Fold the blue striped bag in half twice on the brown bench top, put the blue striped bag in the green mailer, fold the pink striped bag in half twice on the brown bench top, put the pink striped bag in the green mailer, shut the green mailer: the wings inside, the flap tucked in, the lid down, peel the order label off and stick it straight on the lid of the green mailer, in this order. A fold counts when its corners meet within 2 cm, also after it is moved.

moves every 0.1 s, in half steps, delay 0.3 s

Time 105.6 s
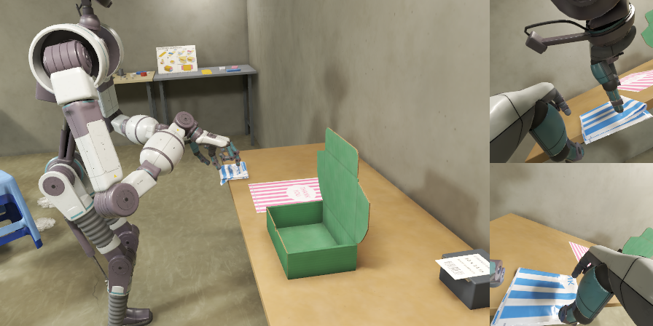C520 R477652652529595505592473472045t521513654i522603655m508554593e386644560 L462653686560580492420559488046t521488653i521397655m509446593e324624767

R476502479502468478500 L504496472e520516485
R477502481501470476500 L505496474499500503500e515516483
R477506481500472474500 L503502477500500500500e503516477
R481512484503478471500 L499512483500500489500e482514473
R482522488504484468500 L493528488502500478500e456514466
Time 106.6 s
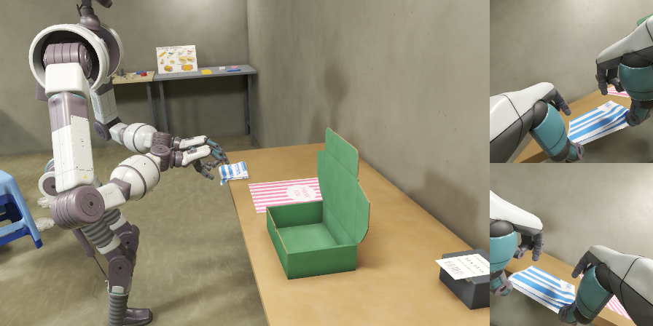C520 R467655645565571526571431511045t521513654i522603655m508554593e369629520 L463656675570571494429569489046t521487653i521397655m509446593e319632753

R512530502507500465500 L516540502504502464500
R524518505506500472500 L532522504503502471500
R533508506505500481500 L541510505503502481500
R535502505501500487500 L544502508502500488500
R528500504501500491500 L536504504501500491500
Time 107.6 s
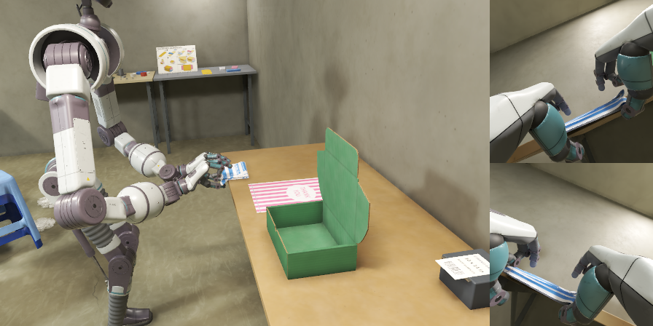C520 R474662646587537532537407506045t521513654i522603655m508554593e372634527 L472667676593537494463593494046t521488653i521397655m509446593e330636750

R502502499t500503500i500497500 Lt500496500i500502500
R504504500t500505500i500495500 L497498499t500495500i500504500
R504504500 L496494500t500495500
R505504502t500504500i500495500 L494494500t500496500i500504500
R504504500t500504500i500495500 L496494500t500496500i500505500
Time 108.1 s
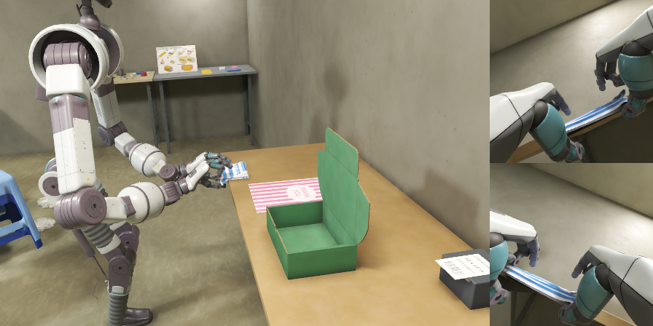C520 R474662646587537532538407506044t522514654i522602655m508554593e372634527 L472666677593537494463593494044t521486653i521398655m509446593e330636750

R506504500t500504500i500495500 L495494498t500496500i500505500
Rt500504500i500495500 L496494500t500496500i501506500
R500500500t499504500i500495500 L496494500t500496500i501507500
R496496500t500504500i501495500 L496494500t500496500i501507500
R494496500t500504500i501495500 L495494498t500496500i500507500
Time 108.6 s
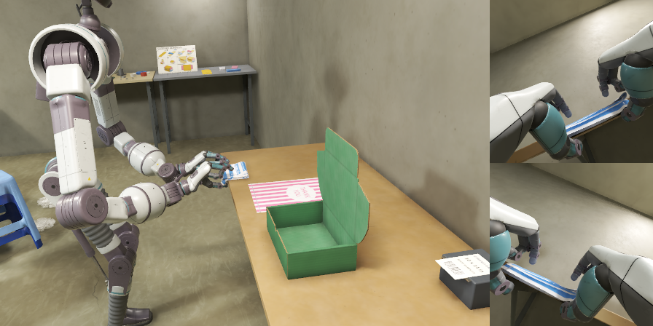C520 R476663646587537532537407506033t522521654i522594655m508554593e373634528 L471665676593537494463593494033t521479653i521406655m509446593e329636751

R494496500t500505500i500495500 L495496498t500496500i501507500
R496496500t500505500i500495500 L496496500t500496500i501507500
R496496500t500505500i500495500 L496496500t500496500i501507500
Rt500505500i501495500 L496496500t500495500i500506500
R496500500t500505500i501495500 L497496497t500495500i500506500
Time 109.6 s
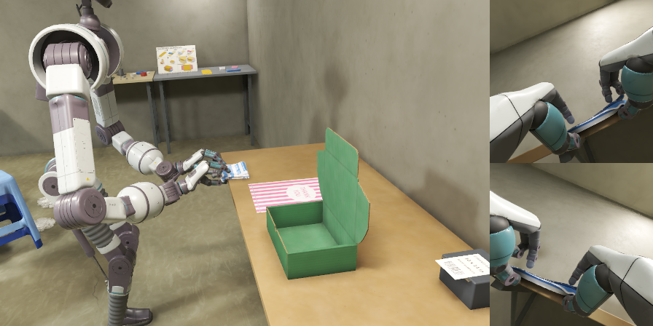C520 R474662646587537532538407506012t521535654i524579655m508554593e371634527 L469662676593537494463593494011t521467653i524426655m509446593e327635751

R496500500t500506500i501495500 L497498499t500494500i501506500
R496500500t500506499i501495500 L497498499t500494500i501507499
R497500499t500506499i501495500 L497496499t500494500i501506499
R496498502t499505500i500495500 Lt499494500i500505499
Ri500495500 Lt500494499
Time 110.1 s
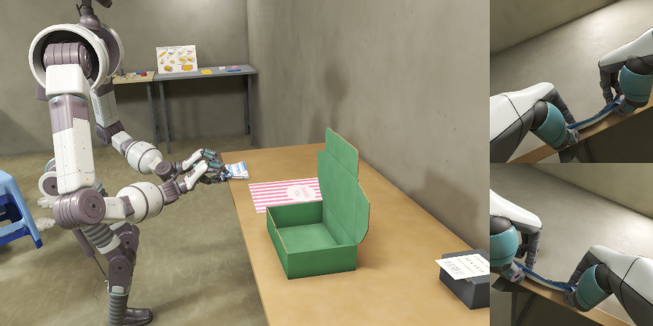C520 R473662646587537532538407506000t522543654i524572655m508554593e371634527 L468662676593537494463593494000t522459654i525434655m509446593e326635751

R498500501t500504500i500495500 Lt500493499
Rt500505500i501494499 Lt500495499
Rt500506500i501494499 Lt500491498i501507498m500500499
Rt500507499 Lt501488496i502511496m500501496
Rt501507498i501493498 Lt501486496i502512496
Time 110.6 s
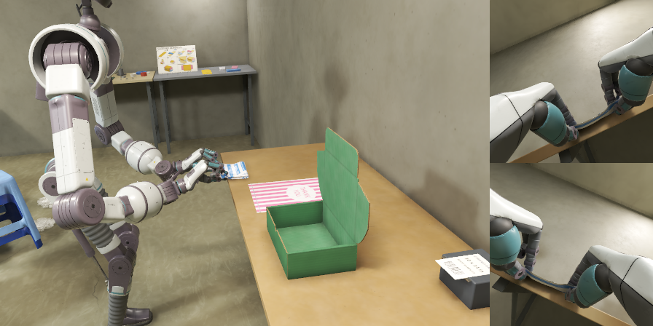C520 R472661647587537532538407506000t521547654i525567656m508554593e371634527 L468662676593537494463593494000t521456654i525436655m509446593e326635751

Rt502512496i502489496m500500497 Lm500500496
Rt502515495i502486495m500499496 Lm500500496
Lm500500496
Rt501517495i502487496m500500496 Lm500500496
Rm500500496 Lm500500496
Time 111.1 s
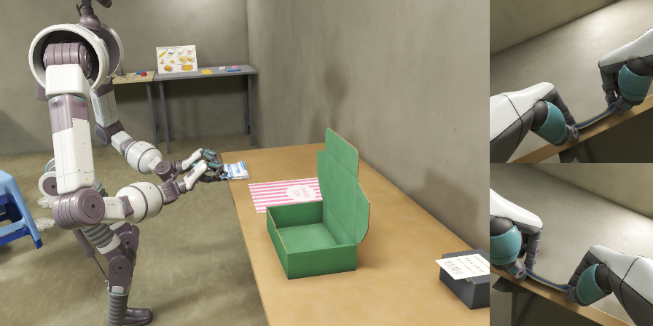C520 R472661646587537532537407506000t521546655i525565655m508554590e371634527 L468662676593537494463593494000t521456654i525436655m509446587e326635751

Rm500500496 Lm500500496
Rm500500496 Lm500500496
R502496499m500500496 L500496500501500502500m500499497
R506482500499500507500m500500496 L504482500499500507500
R512464502498500516500m500500497 L512462502498500516500m500498499
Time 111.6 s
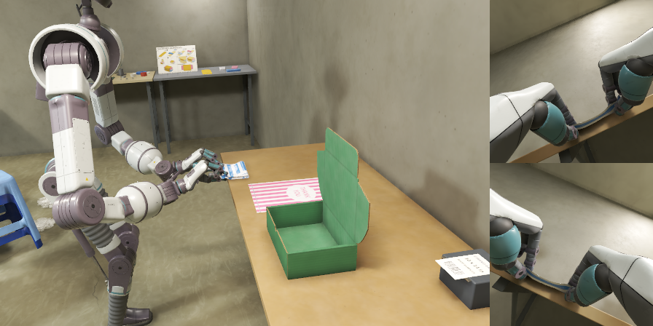C520 R472661646587537532537407506000t521546655i525565655m508553585e371634527 L468662676593537494463593494000t521456654i525436655m509446582e326635751

R518440501497500525500m500501497 L519440503497500525500m500499499
R527424502496500532500e503490486 L525426503496500532500e461510462
R533420502496500532500m500502499e521488487 L530420500495500530500
R537422500496500528500m500502499e541488490 L536422498495500526500
R544426497497500525500e560484488 L547422498497500523500e571504520
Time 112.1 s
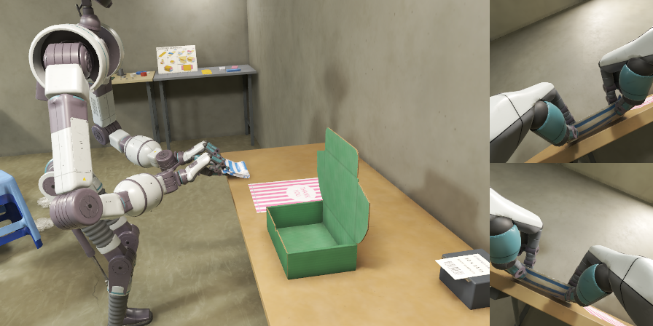C520 R475653647582548531549413507000t521546655i525565655m509554580e370633525 L471654676587549494451587493000t521455654i525436655m509444579e323635751

R559420497497500523500t502514496i502490497e584476489 L561420496497500523500e605502528
R569412495497498523500t502515496i502489496e600468491 L570414493497502523500
R572410492498498522500t502516496i502488496e609460492 L573412489497502523500
R572414490498500520500t502516495i502486495e608456494 L572414490497502523500
R568418491498500520500e603454499 L568418491498500520500
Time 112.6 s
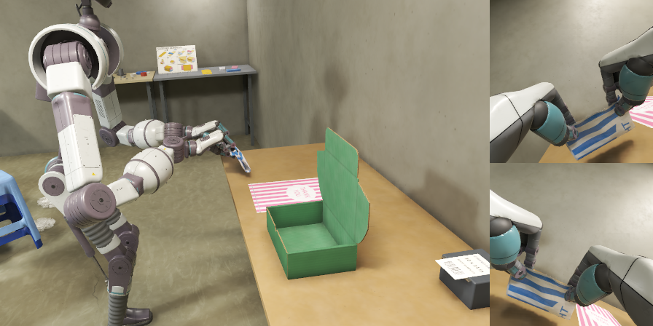C520 R488632646567568529569428510000t521547655i525566656m508556578e387627522 L484632675573568492432572489000t521455654i525436655m509444579e340637751

R558428493497500519500e588458503 L558428493499500518500
R542446496499500513500e564466502 L543448493497500514500
R525468498499500507500t501513496i502486495e539480501 L526468496
R510484498i502487496e517490499 L510484498499500503500
Rt501509498i501490497m500499501e504498500
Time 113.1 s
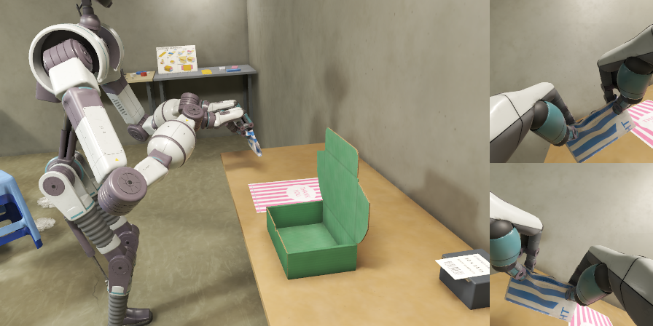C520 R503615644556578527579440511000t521548654i525567656m508556578e407618522 L498615673562578490421561489000t521455654i525436655m509444579e367633754

Rm500499503
Rm500499504
hold
Rm500500502
hold
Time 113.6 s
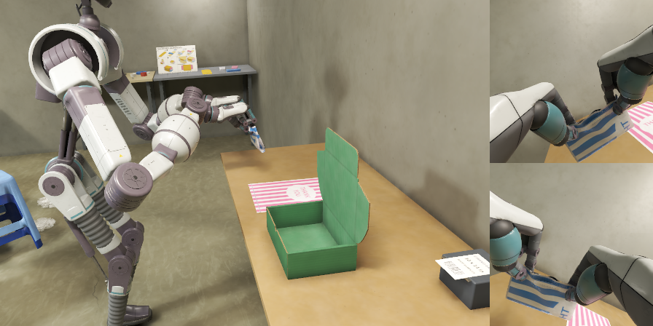C520 R505612644555579527580441512000t520547655i525567656m508555581e412616522 L500612673560579490420559488000t521455654i525436655m509444579e374632753

Rm500500501
B500498500
B500496500
B500493500
B500490500
B500488500
B501486500
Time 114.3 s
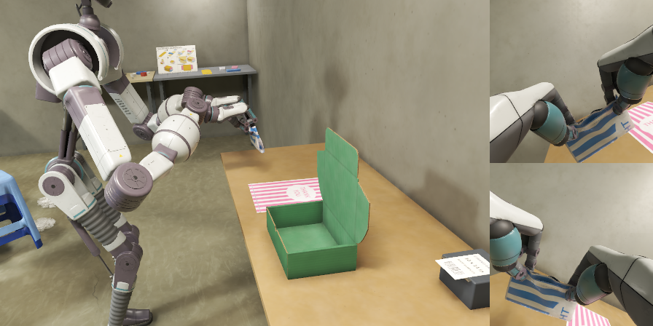C520 R505612643555579527580441512000t520547655i525567656m508555583e412616521 L500612672560579489420559488000t521455654i525436655m509444579e374632752

B501484500
B501481501
B500479501
B500477500
B501475500
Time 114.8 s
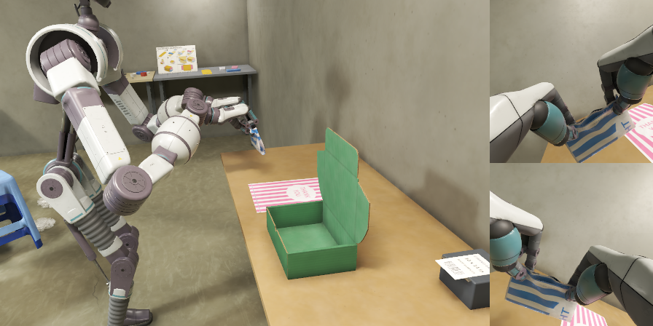C520 R506612637555579527580441512000t520547655i525567656m508555583e413616515 L501612666560579489420559488000t521455654i525436655m509444579e375632746

L500500500 B501473500
B501471501
B501469500
B501467500
B501466500
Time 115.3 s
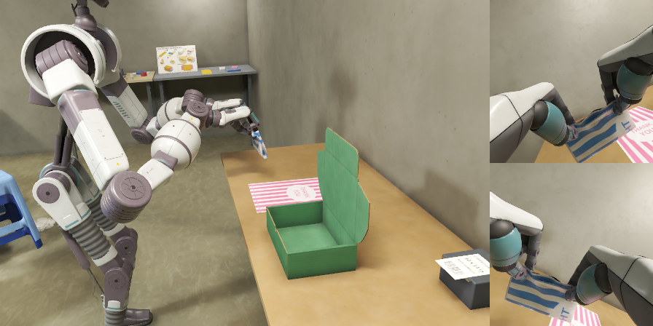C520 R508612626555579527580441512000t520547655i525567656m508555583e415616504 L503612655560579490420559488000t521455654i525436655m509444579e377632734

B501465501
B501463501
B501462501
B501460500
B501460500
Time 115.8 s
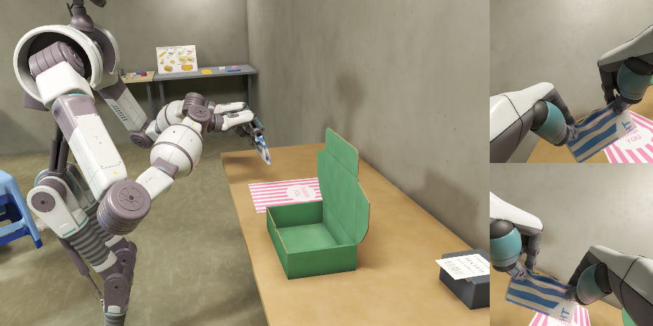C520 R511612608555579527580441512000t520547655i525567656m508555583e419616484 L506612637560579490420559488000t521455654i525436655m509444579e380632714

B501459500
B502458501
B502457501
B502457501
B501457500
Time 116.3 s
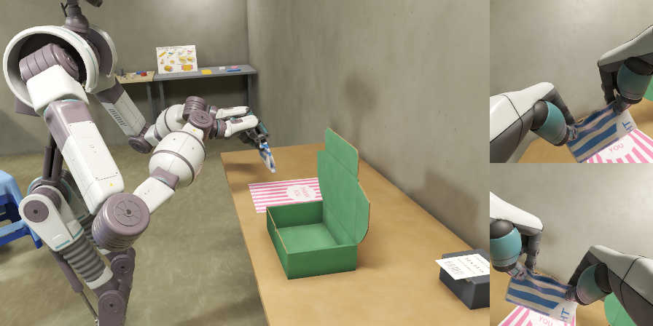C520 R513612590555579527580441512000t520547655i525567656m508555583e421616468 L509612619560579490420559488000t521455654i525436655m509444579e382632698

R500500500 B501456500
B501456501
B501456501
B501457501
B501457500
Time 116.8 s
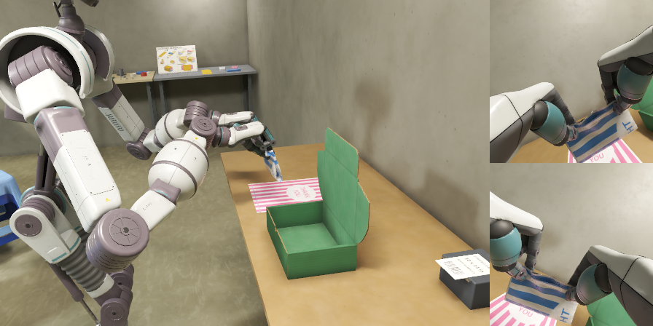C520 R517612569555579527580441512000t520547655i525567656m508555583e425616446 L512612598560579490420559488000t521455654i525436655m509444579e385632677

B502458500
B502458500
B501459501
B501460501
B501461501
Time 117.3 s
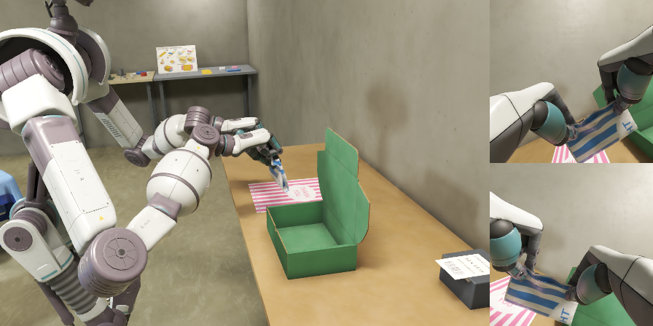C520 R521612547554579527580441512000t520547655i525567656m508555583e429616425 L516612576560579490420559487000t521455654i525436655m509444579e389632655

B501462500
B501463500
B501464500
B501466501
B501468501
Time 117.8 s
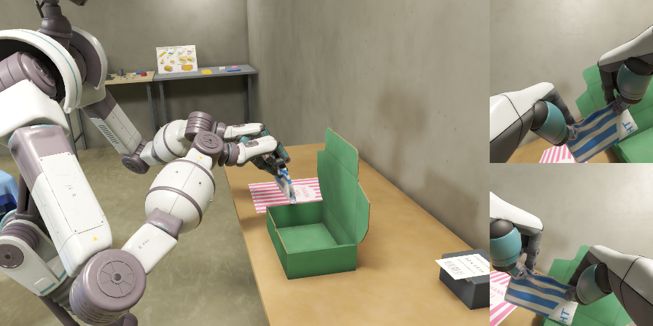C520 R524612528554579528580441513000t520547655i525567656m508555583e432616405 L519612557560579490420559487000t521455654i525436655m509444579e392632636

B501470501
B501471500
B501473500
B501475500
B501477501
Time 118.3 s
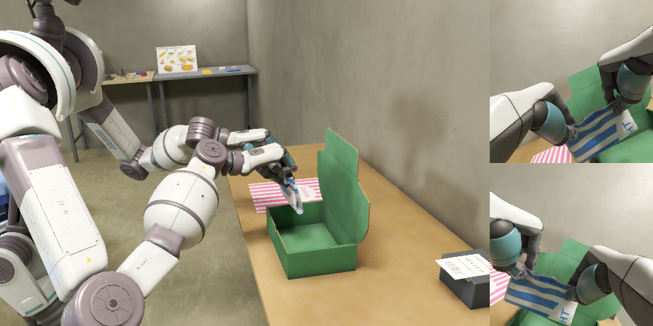C520 R527612511554579528580441513000t520547655i525567656m508555583e435616389 L522612540560579490420559487000t521455654i525436655m509444579e394632619

B501479500
B500482500
B500484500
B500486501
B501489500
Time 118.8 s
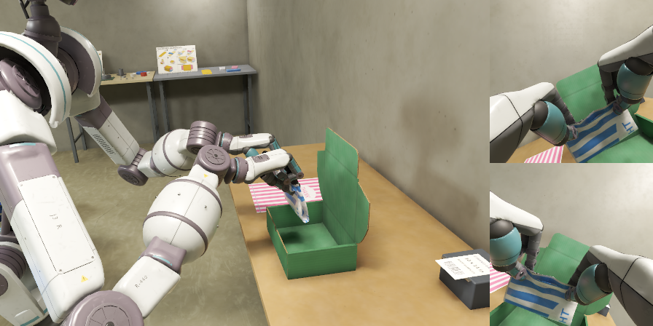C520 R529612499554579528580441513000t520547655i525567656m508555583e438616376 L524612528560579490420559487000t521455654i525436655m509444579e396632607

B500491500
B500494500
B500496500
hold
hold
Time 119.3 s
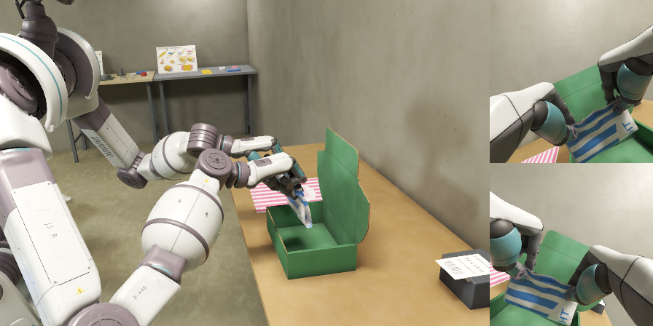C520 R530612492554579528580441513000t520547655i525567656m508555583e439616369 L525612521560579490420559487000t521455654i525436655m509444579e397632599

hold
R513504501501500497500 L513504501501500497500
R530508500502500495500 L530510500502500495500
R552522500502500490500 L552522500502502490500
R565534501503500486500e498514516 L565534501501502487500
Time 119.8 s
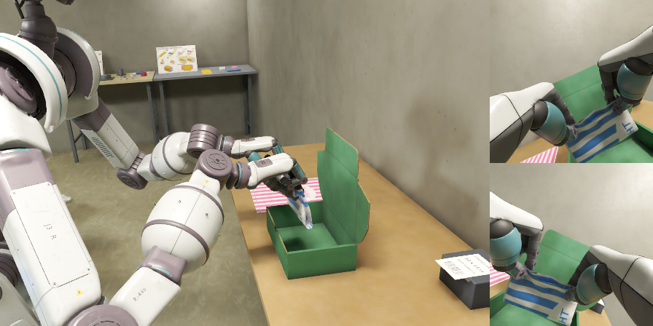C520 R530612492554579528580441513000t520547655i525567656m508555583e439616369 L525612521560579490420559487000t521455654i525436655m509444579e398632599

R566552503502502484500t502510497e488524522 L567552505501500482500e495514476
R559564506503502481500t502511497i502489497e479532528 L559564506501500482500
R541570505502500484500t502512496i502488496m500500498e469538530 L541570505502500484500
R526574505502500488500t502514496i502487496m500500497e466538527 L525572503501500487500
R513566501501500493500t502514496m500500497 L513568501
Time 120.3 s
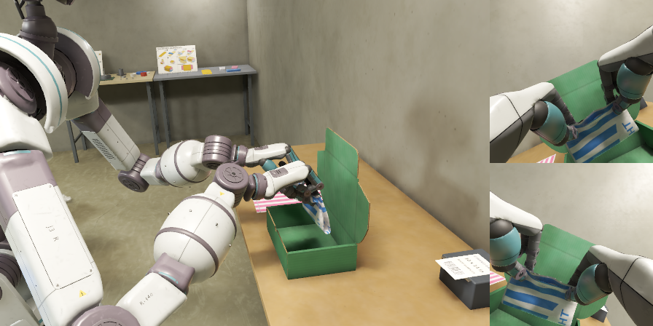C520 R544620492562573529573433511000t520547655i525567656m508555583e437620374 L540620522568573492427567489000t521455654i525436655m509444579e398634594

R503562501t502513496m500501497 L503562501
R490550498500500506500t502510497i502490497m500500499 L491550499499500507500
R480540498498500516500t501510497m500500501 L480540498498500516500
R474526495497500523500m500499503 L475526497497500523500
R471526497495500530500t501512497i501490497 L472526496495500530500
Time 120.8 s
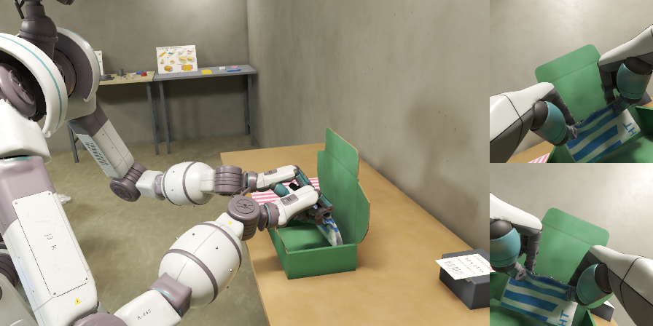C520 R549637493567568530569428511000t520547655i525566656m508556580e430627379 L544637522573568492431572489000t521455654i525436655m509444579e392639587

R475526497494500533500t501511497i501491497e535468479 L474526495494500533500e527478534
R482530499495500535500t501512497i501490497e541466483 L481530497495500535500
R490534498495500535500t502513496i502489496m500500499 L488534498496502536500
R496532500495500535500t502514496i502488496m500501498 L495532498496502536500
R498528501495498530500t502515496i502486496m500501497 L498528501497500529500
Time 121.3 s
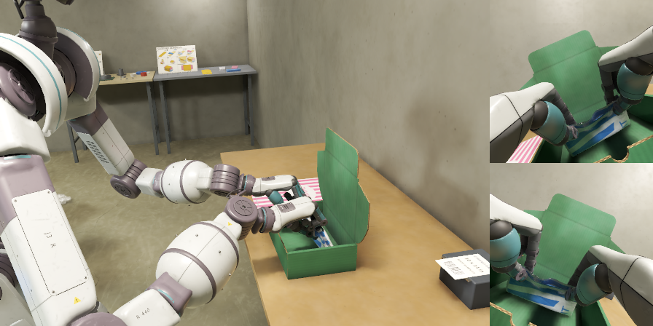C520 R543644492552581527581443512000t520547655i525566655m508555582e434623375 L538644521558581489419557487000t521455654i525436655m509444579e394636593

R498520501497498523500t502514496i503484495 L500522500497500523500
R499512498497500514500 L500512500
Rt502515495
R498500501t501512496i501488496 L497500499501500502500
Rt501510497i501491497m500500501 L500498500
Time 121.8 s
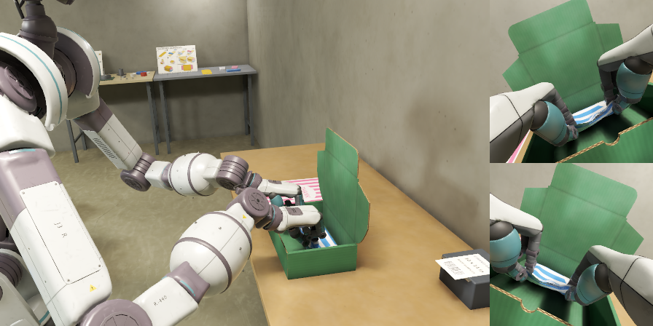C520 R540652492528593524594468515000t521547655i525566656m508556579e443617374 L535652521534593486406532485000t521455654i525436655m509444579e403632596

Rm500499502
Rm500499503
Rm500499503
Ri500492498
hold
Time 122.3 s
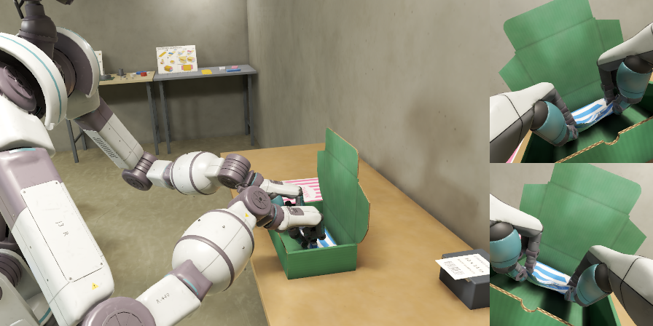C520 R540652492527593523594469514000t521546655i526565655m508556580e443617375 L535653521533594486406531486000t521455654i525436655m509444579e403632596

Rm500500501
Rt501508498i501493498 L500498500t501489497i502510497
R500496500501500502500t501489502i499512502m500500503 L500496500499500503500t500508501i499489502m500501504
R500492500500500504500t501460502i497540503m500500507 L500492500t500537502i497458503m500500507
R503488501498500505500t502448500i497557499m500501508 L503490501500500504500t500552499i496442500m500503511
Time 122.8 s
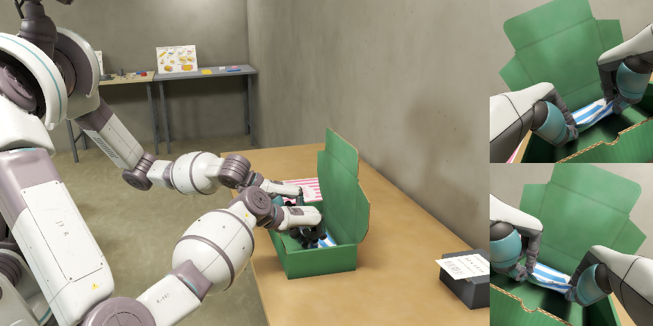C520 R540652492527593523594469514000t520547654i525567656m508555583e443617375 L535653521533593486406531486000t521455654i525436655m509444579e403632596

R503490501498500505500t500454497m500500507 L503490501500500504500m500501510
R503490501500500506500t500475496m500500503 L502490499499500507500t500525497i498469496m500500507
R502488499500500506500i500508498 L500488500m500499504
R499476498500500504500 L500478500500500504500
R497464499498500505500 L498464501500500506500
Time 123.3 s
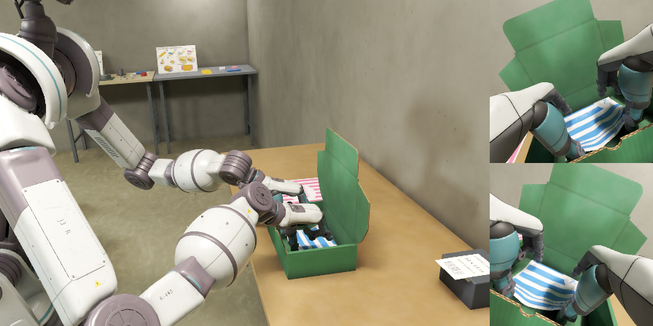C520 R540650492524594523595472514070t522497655i522620656m508555592e445616375 L535651521530594485405528485067t521503654i522385657m509447590e406631596

R498446501e527476493 L498446501e530482509
R496434502500500504500 L496434502500500504500e531480513
R492428501498500505500 L492428506500500504500e529478514
R484430502499500507500 L482430514500500506500
R469444508496500506500 L465444536501500508500
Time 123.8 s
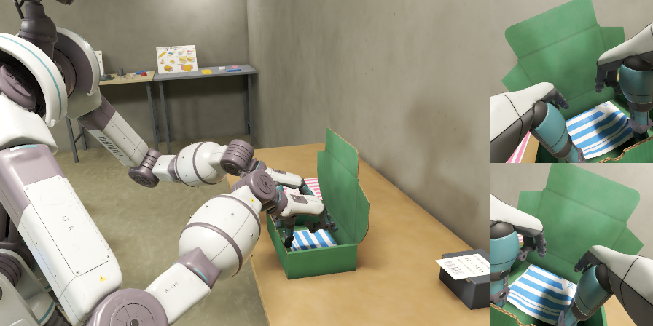C520 R540643492520595522596476514078t521491653i522624654m508554593e449613374 L535644521526595485404524485078t521509653i521375654m509446593e410629597

R453464513492500508500 L449462554502500510500
R445476518492500508500 L441476566504500509500
R449480519492502508500 L443482562504500509500
R460490514494502507500 L457490548503500507500e470474549
R475494508 L472494531502500506500e482480535
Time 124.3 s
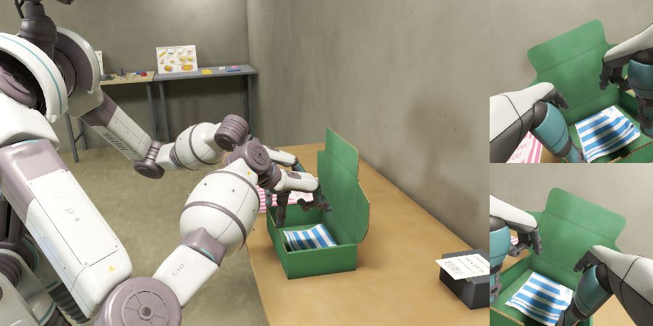C520 R532628493515597519597482515078t521491653i522624654m508554593e455608376 L527628529520597486403518485078t521509653i521375654m509446593e409622607

R490498502 L487498516e492490518
Le500498504
hold
L502500499
hold
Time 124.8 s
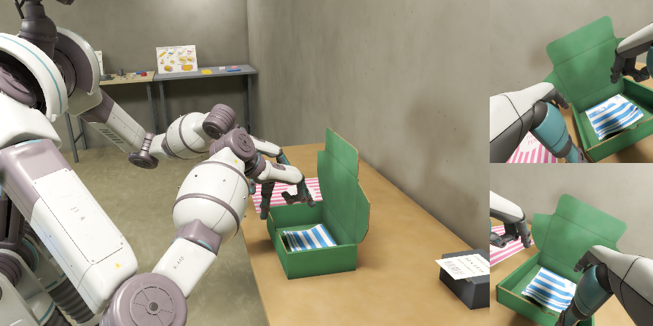C520 R525626496512598516598486514078t521491653i522624654m508554593e456610378 L518626538516598488402514485078t521509653i521375654m509446593e405619615

R501502502498494501500 L504502500
R506504504496486502500 L509502501499500503500
R511506506492472501500 L516504502498500505500
R516506508490458502500e523458477 L526506505499500507500
R520510511486446503500e531446476 L533510506497500508500
